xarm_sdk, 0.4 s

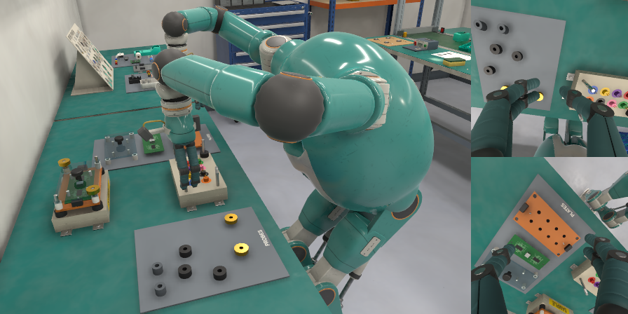R 390 -292 940, 0 0 -100, -71 71 0, 110, tips 0 -64 146, 12 63 147, -12 63 147. L 453 168 929, 0 3 -100, 10 -99 -3, 30, tips 0 24 146, 12 -23 147, -12 -23 147. Base. Camera 520 891 1347, -21 -86 -46, -96 26 -5
right.set_servo_cartesian([389.5, -292.5, 940.2, -179.9, -0.1, -134.9])
right.set_gripper_position(739)
right.move_thumb(0.0, -64.0, 145.6)
right.move_index(11.5, 62.8, 147.0)
right.move_middle(-11.5, 62.8, 147.0)
left.set_servo_cartesian([453.0, 168.0, 929.1, -178.3, 0.0, 5.5])
left.set_gripper_position(204)
left.move_thumb(0.0, 24.3, 145.6)
left.move_index(11.5, -23.0, 146.7)
left.move_middle(-11.5, -23.2, 146.6)
base.move(0.0, 0.0, 0.0)

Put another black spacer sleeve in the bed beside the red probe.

right.set_gripper_position(740)
right.move_thumb(0.0, -63.9, 145.8)
right.move_index(11.5, 63.0, 147.0)
right.move_middle(-11.5, 63.0, 147.0)
left.set_servo_cartesian([479.5, 251.7, 916.3, -178.1, 0.0, 1.0])
left.move_thumb(0.0, 24.0, 145.6)
left.move_index(11.5, -22.3, 146.7)
left.move_middle(-11.5, -22.9, 146.6)
